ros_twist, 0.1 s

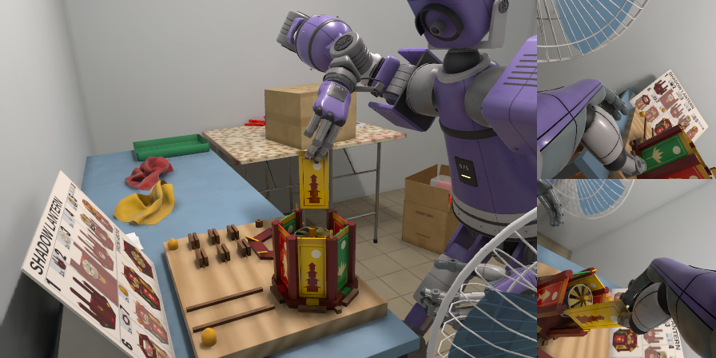R 437 -1 285, 44 -17 -88, 46 89 6, 0, tips 14 39 124, 23 52 125, 5 52 125, -10 43 56. L 340 229 113, 56 -82 -7, -81 -57 11, 70, tips 15 -4 124, 21 -89 126, 4 -89 125, -12 -90 122. Base. Camera 777 644 486, -33 -89 -32, -93 37 -5

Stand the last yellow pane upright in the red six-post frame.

right_twist: {linear: {x: 0.000, y: 0.000, z: -0.017}, angular: {x: 0.00, y: 0.00, z: 0.00}}
right_gripper: {position: 0.000}
right_thumb: {thumb_x: 0.000, thumb_y: 0.000, thumb_z: 0.000}
right_index: {index_x: 0.000, index_y: 0.000, index_z: 0.000}
right_middle: {middle_x: 0.000, middle_y: 0.000, middle_z: 0.000}
right_ring: {ring_x: 0.000, ring_y: 0.000, ring_z: 0.000}
left_twist: {linear: {x: 0.000, y: 0.000, z: 0.000}, angular: {x: 0.00, y: 0.00, z: 0.00}}
left_gripper: {position: 0.070}
left_thumb: {thumb_x: 0.000, thumb_y: 0.000, thumb_z: 0.000}
left_index: {index_x: 0.000, index_y: 0.000, index_z: 0.000}
left_middle: {middle_x: 0.000, middle_y: 0.000, middle_z: 0.000}
left_ring: {ring_x: 0.000, ring_y: 0.000, ring_z: 0.000}
cmd_vel: {linear: {x: 0.000, y: 0.000}, angular: {z: 0.00}}
